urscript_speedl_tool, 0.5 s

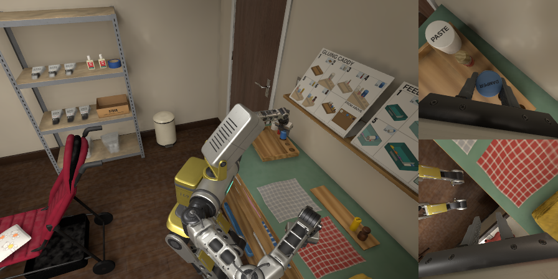R 350 921 536, 4 99 14, 97 0 -23, 34. L 532 1001 1415, 27 92 28, 72 0 -69, 45. Base. Camera 1093, 0 60 80, 100 0 0

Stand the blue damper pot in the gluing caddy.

speedl(in_tool([0.000, 0.000, 0.000, 0.00, 0.00, 0.00]), a=5) # right
rq_move(176) # right
speedl(in_tool([-0.019, 0.000, 0.046, 0.00, 0.00, 0.00]), a=5) # left
rq_move(160) # left
set_base([0.000, 0.000, 0.000])
